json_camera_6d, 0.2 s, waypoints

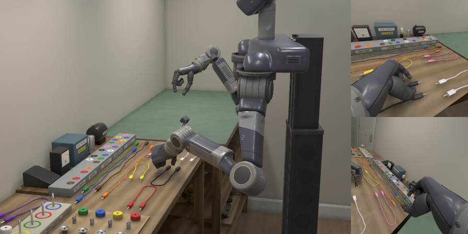R 19 -114 2323, -24 96 -12, -90 -27 -34, 14, tips 15 26 125, 15 67 125, 6 44 74, -10 40 66, -21 39 60. L -30 172 2021, 23 59 78, 94 8 -33, 14, tips 15 -26 124, 15 -67 126, 6 -44 74, -10 -40 66, -21 -39 60. Base. Camera 681, 0 -97 -24
{"right": {"position": [0.019, -0.114, 2.323], "rotation": [0.354, -0.024, -0.935, -0.903, -0.269, -0.335], "gripper": 0.014, "thumb": [0.015, 0.026, 0.125], "index": [0.015, 0.067, 0.125], "middle": [0.006, 0.044, 0.074], "ring": [-0.010, 0.040, 0.066], "little": [-0.021, 0.039, 0.060]}, "left": {"position": [-0.030, 0.172, 2.021], "rotation": [0.255, -0.804, 0.536, 0.940, 0.077, -0.332], "gripper": 0.014, "thumb": [0.015, -0.026, 0.124], "index": [0.015, -0.067, 0.126], "middle": [0.006, -0.044, 0.074], "ring": [-0.010, -0.040, 0.066], "little": [-0.021, -0.039, 0.060]}, "base": [0.000, 0.000, 0.000]}

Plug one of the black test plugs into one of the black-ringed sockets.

{"right": {"position": [0.019, -0.114, 2.323], "rotation": [0.352, -0.023, -0.936, -0.905, -0.264, -0.334], "gripper": 0.014, "thumb": [0.015, 0.026, 0.125], "index": [0.015, 0.067, 0.125], "middle": [0.006, 0.044, 0.073], "ring": [-0.010, 0.040, 0.065], "little": [-0.021, 0.039, 0.060]}, "left": {"position": [-0.033, 0.186, 2.033], "rotation": [0.255, -0.801, 0.542, 0.940, 0.075, -0.332], "gripper": 0.011, "thumb": [0.015, -0.028, 0.124], "index": [0.015, -0.065, 0.126], "middle": [0.006, -0.044, 0.074], "ring": [-0.010, -0.040, 0.066], "little": [-0.021, -0.039, 0.060]}, "base": [0.000, 0.000, 0.000]}
